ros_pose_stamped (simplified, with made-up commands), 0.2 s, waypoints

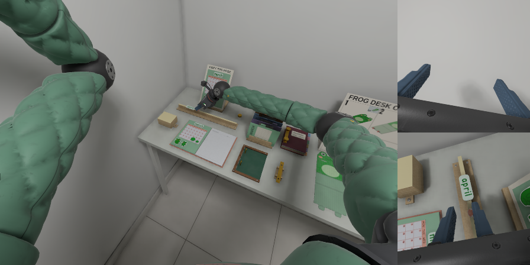R 951 -191 69, 41 50 -77, 77 -64 -1, 28. L 473 376 999, 59 74 32, 72 -30 -62, 110. Base. Head -12 47. Camera 144 -20 748, 66 -14 -74, -21 -98 0
right_pose: {position: {x: 0.9514, y: -0.1914, z: 0.0693}, orientation: {x: -0.851, y: -0.398, z: -0.309, w: 0.149}}
right_gripper: {position: 0.0282}
left_pose: {position: {x: 0.4725, y: 0.3761, z: 0.9988}, orientation: {x: -0.580, y: -0.056, z: -0.561, w: 0.588}}
left_gripper: {position: 0.1100}
base: {forward: 0.0000, left: 0.0000, turn_left: 0.000}
head: {pan: -0.212, tilt: 0.822}

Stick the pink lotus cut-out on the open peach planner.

right_pose: {position: {x: 0.9630, y: -0.1942, z: 0.0542}, orientation: {x: -0.852, y: -0.397, z: -0.310, w: 0.146}}
left_pose: {position: {x: 0.4724, y: 0.3759, z: 0.9988}, orientation: {x: -0.580, y: -0.056, z: -0.562, w: 0.588}}
base: {forward: 0.0001, left: 0.0000, turn_left: 0.001}
